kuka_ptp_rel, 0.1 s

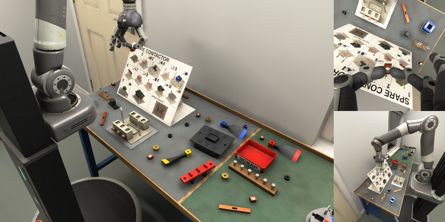R joints 0 11 14 107 -29 82 -117, 495 79 304, -11 -7 -99, -33 94 -3, 8, tips 0 -20 158, 30 95 176, 0 12 160, -30 95 176. Torso joints 717. Base. Camera -269 -872 831, 58 55 -60, 68 -73 -1

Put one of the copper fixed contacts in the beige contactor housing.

PTP_REL {A1 1.06, A2 -0.08, A3 -0.81, A4 3.72, A5 1.77, A6 -4.69, A7 1.88}
GRIP(0.0)
